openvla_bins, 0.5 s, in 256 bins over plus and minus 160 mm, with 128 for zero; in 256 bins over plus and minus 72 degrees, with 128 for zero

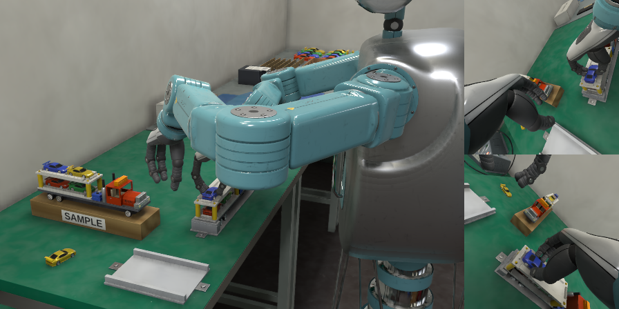R -47 79 1191, 0 93 37, -94 -13 32, 22, tips 15 28 124, 23 65 125, 6 64 125. L -131 51 1041, 0 93 36, 63 28 -73, 36, tips 15 -21 124, 24 -72 126, 7 -72 125. Base. Camera 589, 1 -93 -36

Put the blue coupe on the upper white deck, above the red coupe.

128 127 127 128 128 128 67 128 117 130 129 134 129 128 135 130 90 134 124 127 122 126 96 128 128 128 128 128 128 128 128 128 128 128 128
